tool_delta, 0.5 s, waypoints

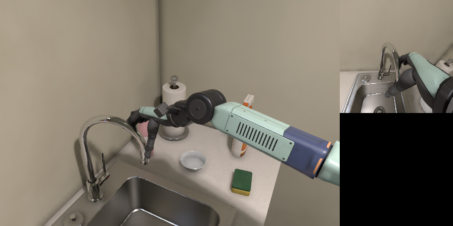R -91 482 591, -49 87 -10, -57 -23 79, 96, tips 15 -12 123, 21 106 124, 4 106 125, -13 107 122, -28 104 102. Camera 1695, 0 56 83, 100 0 0

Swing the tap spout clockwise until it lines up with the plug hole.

R530473508500500500500i500499500
